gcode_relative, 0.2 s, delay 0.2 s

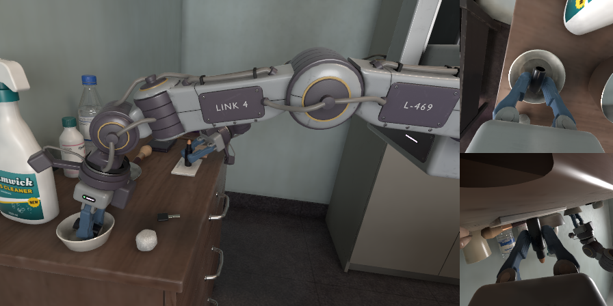R 531 -61 36, 64 65 -42, -71 70 0, 17. L 617 250 29, 31 2 -95, 5 -100 -1, 18. Camera 381 598 322, 6 -92 -38, -99 -10 9

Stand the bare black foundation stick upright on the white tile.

T1 G91 G1 X-0.1 Y0.0 Z0.3 A0.0 B0.0 C0.0 S38.5
T2 G91 G1 X0.0 Y0.0 Z0.0 A0.0 B0.0 C0.0 S31.6
